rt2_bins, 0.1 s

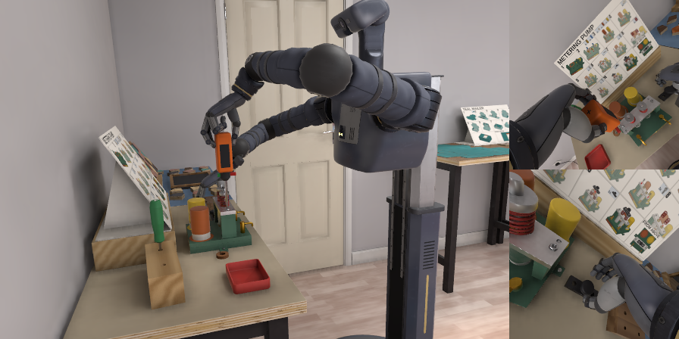R 520 -225 53, 0 0 -100, 100 -3 0, 42, tips 15 18 124, 21 75 125, 4 75 125, -12 76 122, -27 78 109. L 506 15 305, 1 -3 -100, -98 20 -1, 36, tips 20 -21 124, 24 -74 126, 6 -71 125, -10 -43 56, -22 -42 51. Base. Camera 643 990 426, -22 -95 -20, -97 23 -5

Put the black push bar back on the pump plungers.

0 128 128 128 128 128 128 144 128 128 128 128 128 128 128 128 128 128 128 128 128 128 128 128 128 128 127 127 142 200 127 128 128 129 127 128 128 128 128 128 128 128 128 128 128 128 128 128
